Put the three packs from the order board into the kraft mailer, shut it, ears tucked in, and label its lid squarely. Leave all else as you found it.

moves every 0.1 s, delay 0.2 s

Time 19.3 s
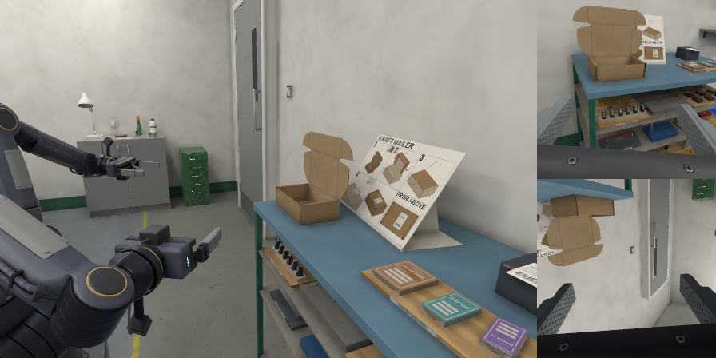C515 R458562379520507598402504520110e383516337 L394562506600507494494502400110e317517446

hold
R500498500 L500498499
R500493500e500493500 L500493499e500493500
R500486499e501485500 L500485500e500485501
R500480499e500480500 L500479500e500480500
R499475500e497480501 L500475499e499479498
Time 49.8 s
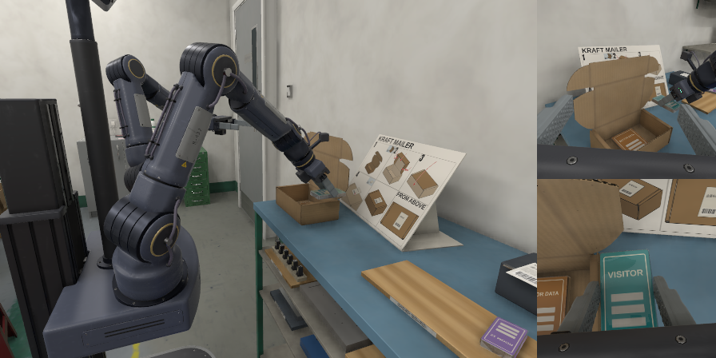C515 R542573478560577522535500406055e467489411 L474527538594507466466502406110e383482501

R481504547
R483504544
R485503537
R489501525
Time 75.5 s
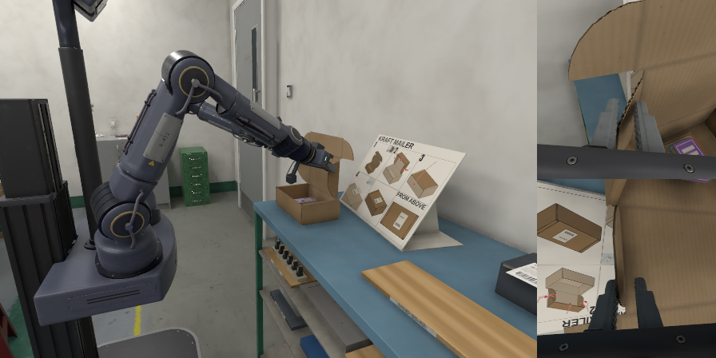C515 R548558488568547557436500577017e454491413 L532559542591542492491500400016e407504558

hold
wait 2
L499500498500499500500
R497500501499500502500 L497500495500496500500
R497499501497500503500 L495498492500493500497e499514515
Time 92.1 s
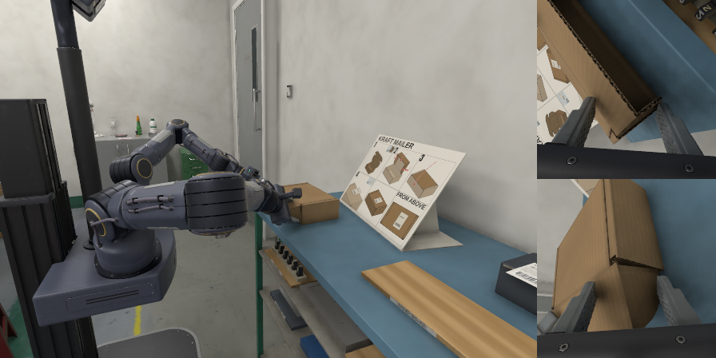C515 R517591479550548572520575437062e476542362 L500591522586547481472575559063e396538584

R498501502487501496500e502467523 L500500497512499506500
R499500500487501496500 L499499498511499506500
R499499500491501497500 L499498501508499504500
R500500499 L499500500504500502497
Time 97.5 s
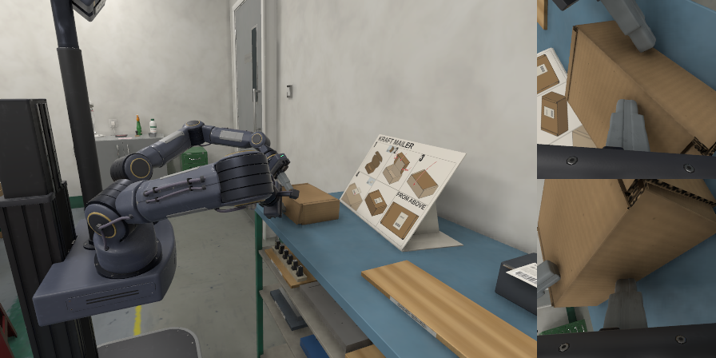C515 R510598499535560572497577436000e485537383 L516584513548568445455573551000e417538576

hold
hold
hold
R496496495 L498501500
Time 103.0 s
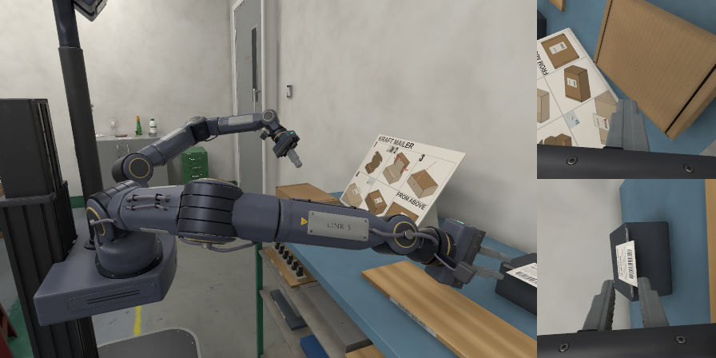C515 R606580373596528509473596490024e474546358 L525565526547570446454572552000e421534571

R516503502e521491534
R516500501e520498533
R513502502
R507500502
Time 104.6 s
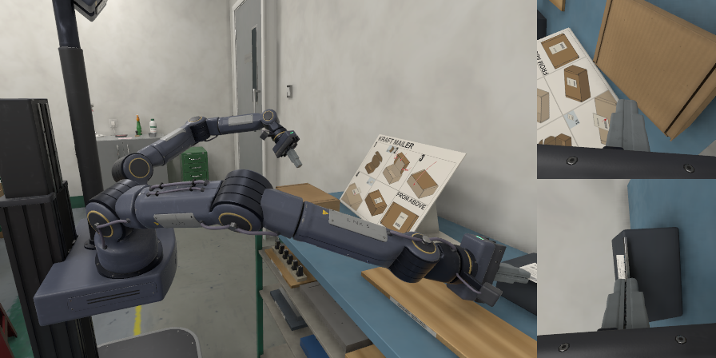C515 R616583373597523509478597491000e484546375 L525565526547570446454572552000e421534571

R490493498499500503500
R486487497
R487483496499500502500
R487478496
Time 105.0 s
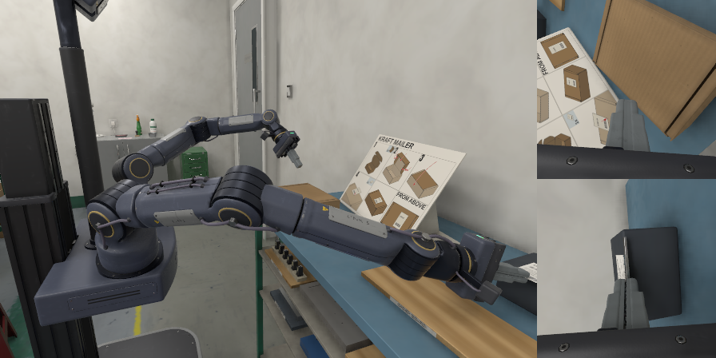C515 R614581373596525509476597491000e482540373 L525565526547570446454572552000e421534571

R485473496
R485474495
R488478496
R493487499
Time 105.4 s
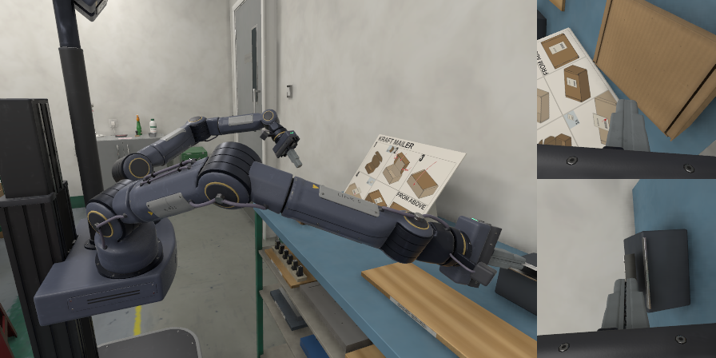C515 R608570370596527509474596490000e477529373 L525565526547570446454572552000e421534571

hold
R499499501
hold
R497498502
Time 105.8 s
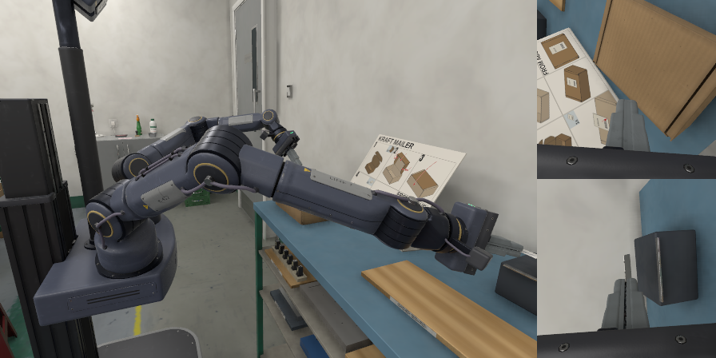C515 R606567370596527509474596490000e476526373 L525565526547570446454572552000e421534571

R493499509e493502488
R488501518e488507476
R488504520500499501500e488519471
R490501516500499500500e490528468
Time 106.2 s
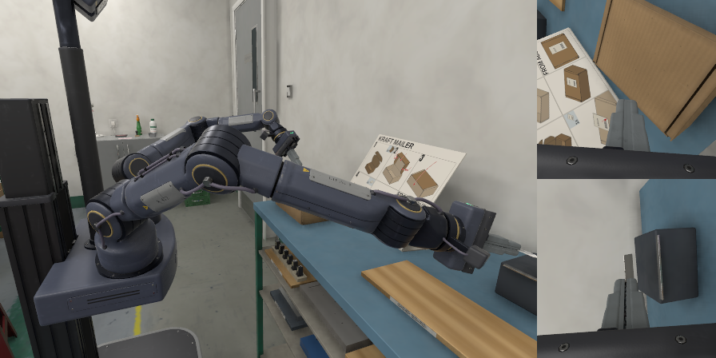C515 R605567372596527509474596490000e473527367 L525565526547570446454572552000e421534571

R492496510e492528474
R492495509e494521483
R492496511e497515490
R492498511e498511493
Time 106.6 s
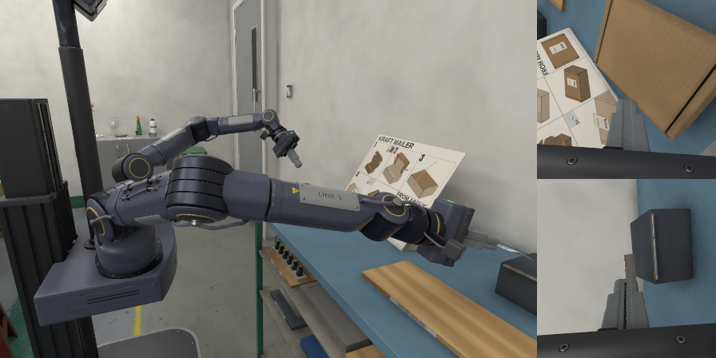C515 R601568378596527510474596490000e469538356 L525565526547570446454572552000e421534571

R492499512e499509495
R492499511e499508496
R487500520e499510495
R479500535e499517493
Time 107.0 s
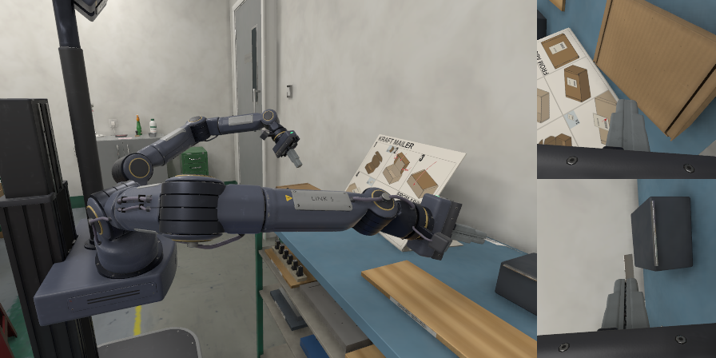C515 R598567383596527510474596490000e467542353 L525565526547570446454572552000e421534571

R473499543e499525492
R471499546e502531495
R472498544e507528501
R473499545e509516506
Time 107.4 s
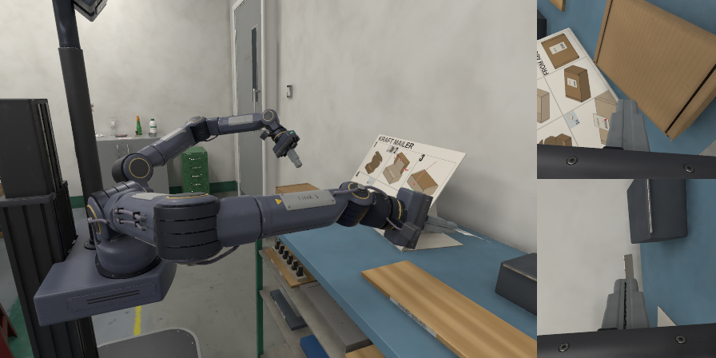C515 R587567401596527510474596490000e467552350 L525565526547570446454572552000e421534571

R472499545e511507510
R472500545e512509511
R472499546e516519515
R472501545e519518520 Le500501500
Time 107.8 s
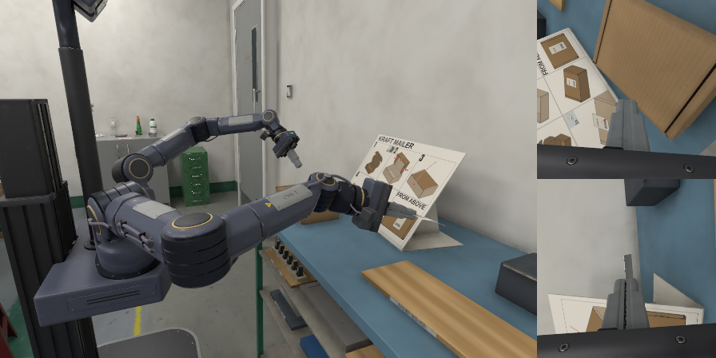C515 R577567417596527510474596490000e471557353 L525565526547570446454572552000e421534571

R472500545
R471499546
R472500545
R473500544
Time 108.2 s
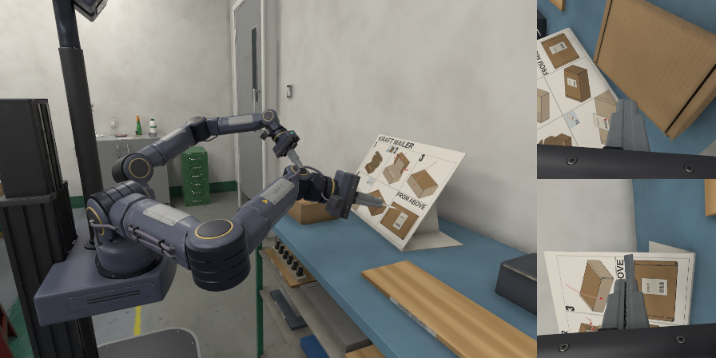C515 R564568440596526510475596490000e479562362 L525565526547570446454572552000e421534571

R473500544
R472500545
R472500544
R471499545
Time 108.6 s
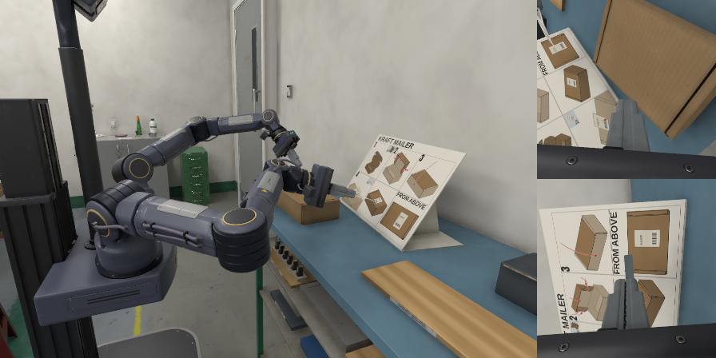C515 R553568457596526510474596490000e487561376 L525565526547570446454572552000e421534571

R472499545e515502547
R472500545 Le501502500
R472501544
R472500544
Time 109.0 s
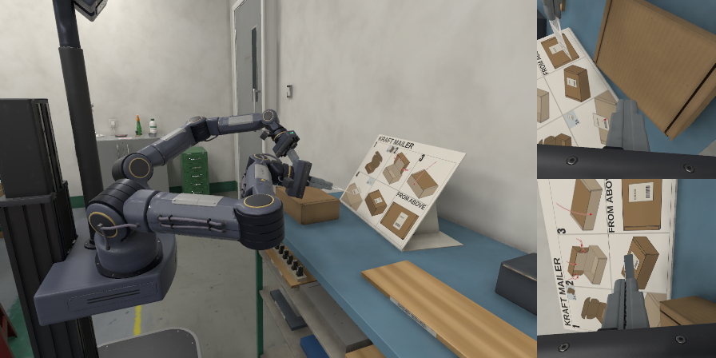C515 R542568477596526510474596490000e493562396 L525564526547570446454572552000e421533571

R472498543
R472500544e498500553
R476500538e496504546
R482499528e495503535
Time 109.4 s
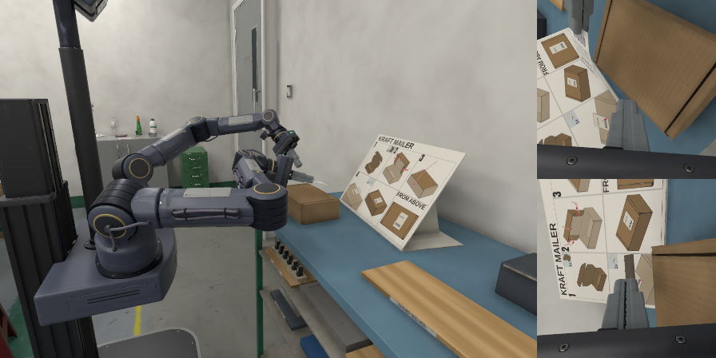C515 R530568496596526510474596490000e495561419 L525565526547570446454572552000e421534571

R489498515500500500500e497500518
R495500506e499503507
Re500503501
hold
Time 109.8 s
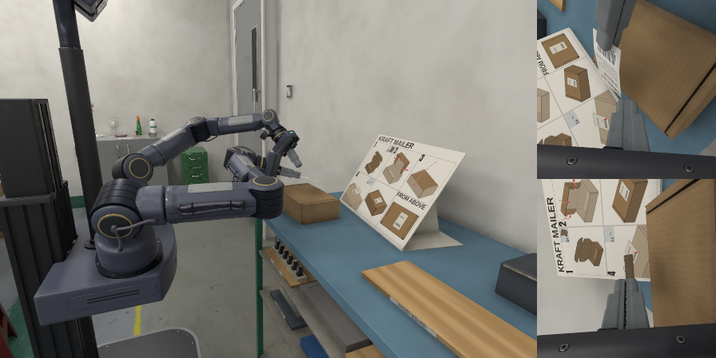C515 R523568507596527509474596490000e493562428 L525565526547570446454572552000e421534571

hold
hold
hold
R500500497
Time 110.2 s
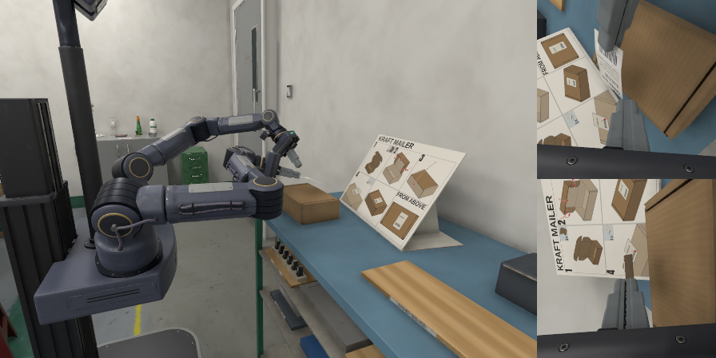C515 R523568507596527510474596490000e493562428 L525565526547570446454572552000e421534571

hold
hold
hold
R500507495499500502500 L506505495
R501516491499499504500 L512511491
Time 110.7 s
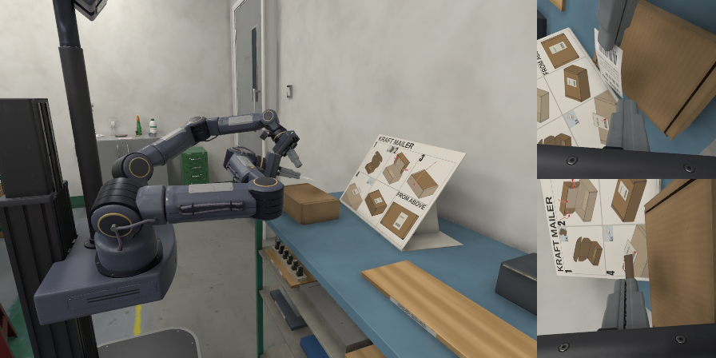C515 R523569506596527510474596490000e493562428 L525565526547570446454572552000e421534571

R501520490499499504500 L516515488
R500517492499499504500 L516515488
R498514495 L514515489
R497511497499500501500e500510498 L512515489500499499500e514513493
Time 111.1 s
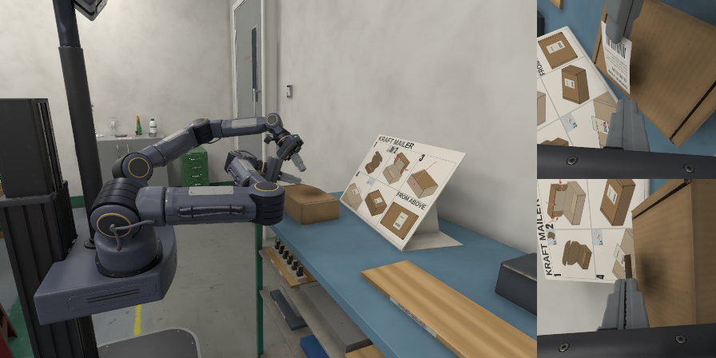C515 R524576503594532510469594488000e494566424 L532571522547570446454572552000e427537568

R497508498e500509499 L508514489
R498506499499500501500e500507499 L506513490
R498503499e500504499 L505512490
Re500501500 L504512491
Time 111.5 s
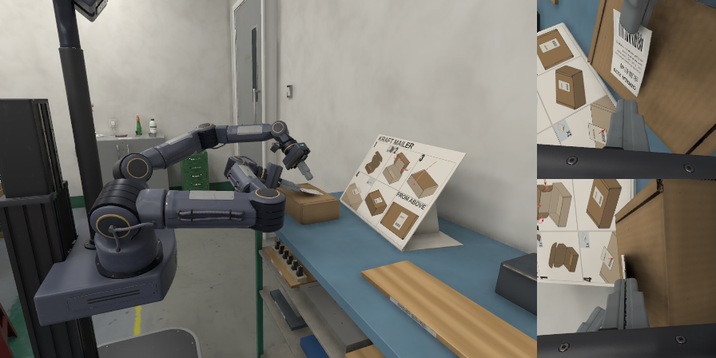C515 R523580502594533510468594487000e494569423 L536577518548569446454572552000e431541566

L502510494
L500510498
L499510500
R499499500500500500512 L499509500
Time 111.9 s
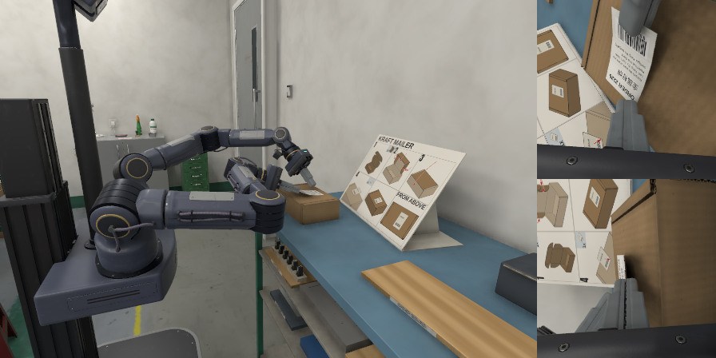C515 R523581502593534510467593486000e494569423 L538582515548569446454572552000e433544565

L499506499
R500499499
R500498499
hold
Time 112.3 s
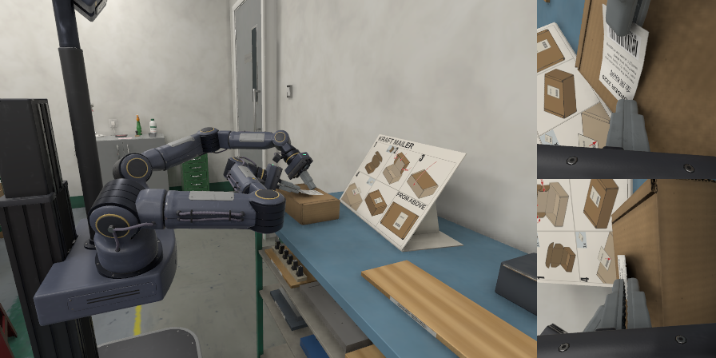C515 R523581502593534510467593486012e494569423 L538584516549569446455573552000e433545566

hold
R499499499
R493499497
R487499493
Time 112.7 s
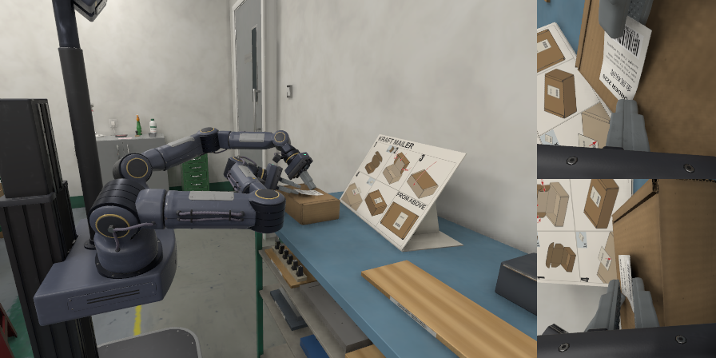C515 R523580502593534510467593486012e494569423 L538584516549568446455573551000e433545566

R490498487500500502500e501503492
R498497482499500505500e501503487
R507496476497500507500e502500478
R514496473496500508500
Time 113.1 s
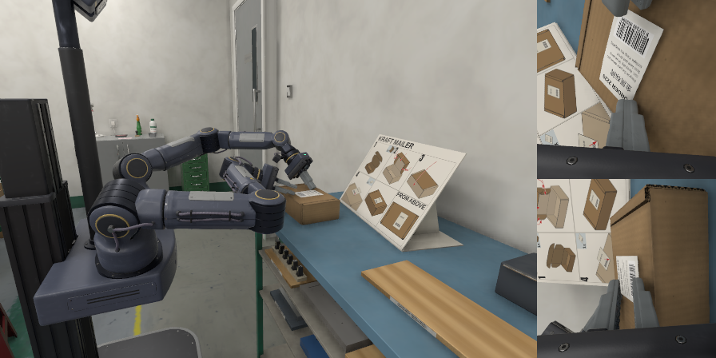C515 R520580497592538510464592486012e494570420 L538584516549568446455573551000e433545566

R515500476497500507500
R511504482498500505500
R505510490499500503500
R502512496
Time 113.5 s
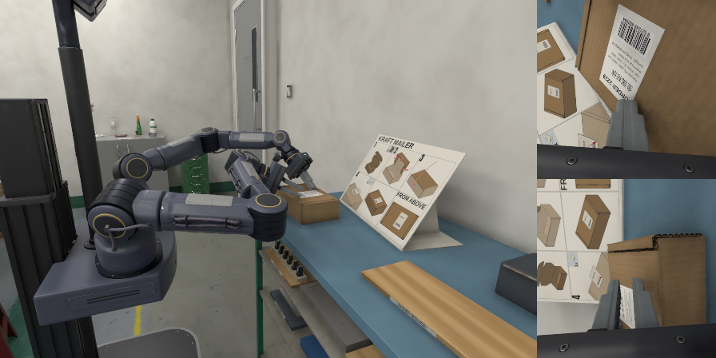C515 R525580488588546508456588482012e495569410 L538584516549569446455573551000e433545566

R500508500
R500506500
hold
hold
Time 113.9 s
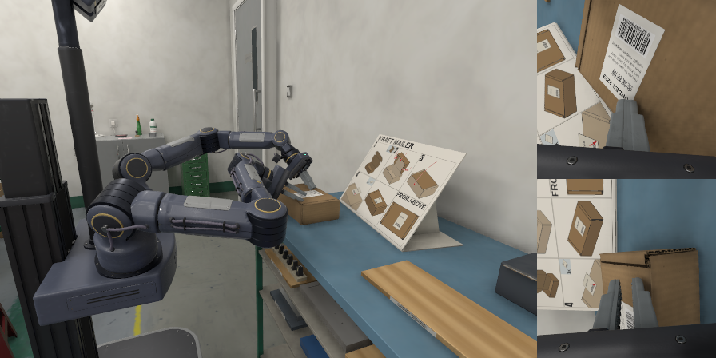C515 R525582487588547508455587482011e495570408 L538584515549568446455573551000e433545566

L494505497
L488505495
L482505492
L479506491
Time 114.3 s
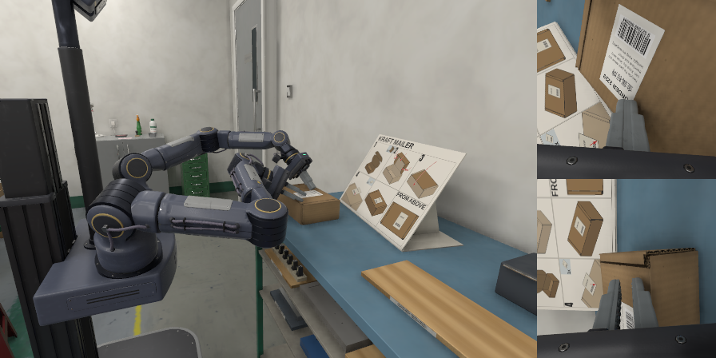C515 R525582487588547508455587482011e495570408 L536583515550568446455573551000e431544567

L480506491
L481506491e492499506
L480506491
L479506491
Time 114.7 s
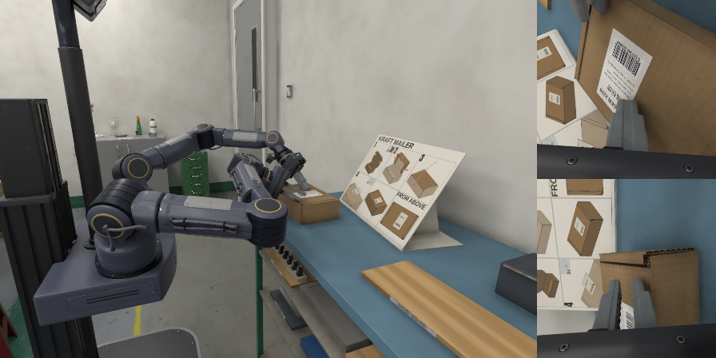C515 R525582487588547508455587482011e495570408 L530583513550568447455573551000e427541570

L480506491
L480505491
L481505491
L482505492
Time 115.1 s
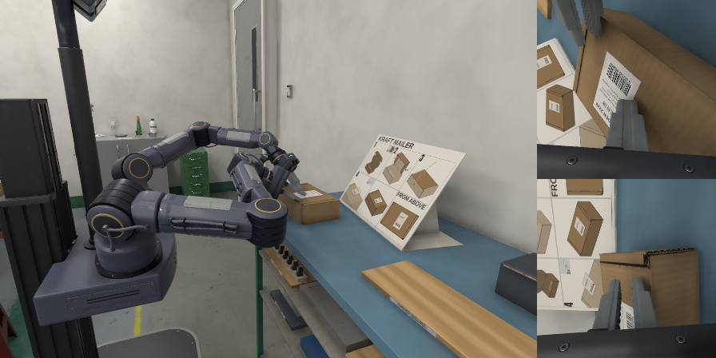C515 R525582487588547508455587481011e495570408 L524583510550568446455573551000e422538572

L487505494
hold
hold
hold
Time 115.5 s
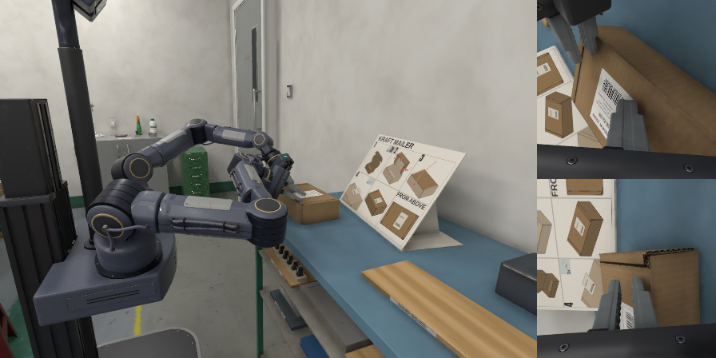C515 R525582487588547508455587482011e495570408 L520584509550568446455573551000e420536573

R501496500 L496495498
R501486499499500501505 L496484498500501502510
R498476495500500501500e501490500 L493475500500500501508e495490499
R493472488500500502518e500486495 L487472504501500501524e489488502
R488471477500500505500e499473482 L476470509e493493503
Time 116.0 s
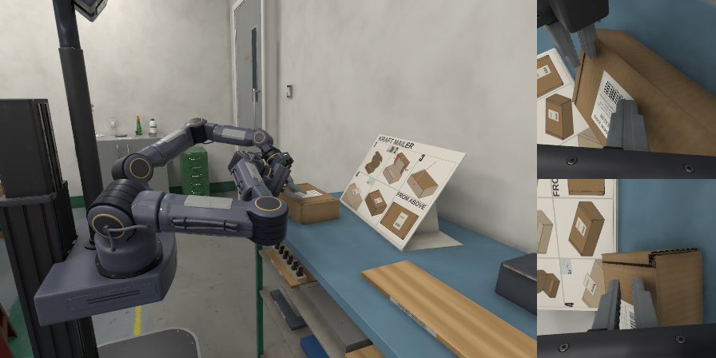C515 R526578486587548507454586481012e495567408 L519579508548569446454572552000e418533573

R485470467500500507531e497465472 L467468513500500500535e467482509
R483471463499500507500e493464467 L462470516
R483472464499500507511e489461464 L463471514500501500526
R486477471499500506500e487463468 L471476511
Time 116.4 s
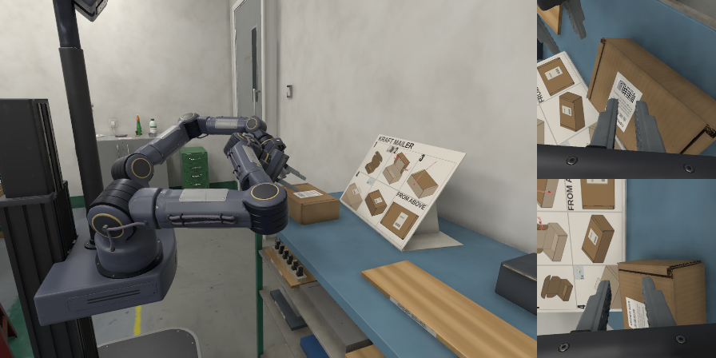C515 R520566475583555508447583481043e493554398 L508566513548570447454572552031e405526576

R490485480500501504500e488471477 L480483508
R495492489500501502500e492483488 L489491504
Re497494496
hold
